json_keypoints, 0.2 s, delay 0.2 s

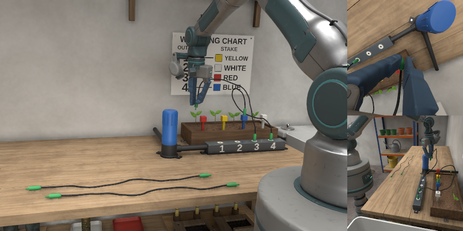R 717 75 199, 10 -2 -99, 70 71 5, 10. Base. Camera -401 451 405, 94 -25 -22, -25 -97 3
{"arm": {"points": [704.8, 78.1, 318.3, 706.2, 64.5, 198.1, 726.9, 85.8, 199.7]}, "base": [0.0, 0.0, 0.000]}

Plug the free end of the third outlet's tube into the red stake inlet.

{"arm": {"points": [728.9, 62.0, 306.6, 754.8, 31.3, 193.1, 768.5, 45.8, 194.0]}, "base": [0.1, -0.2, 0.000]}
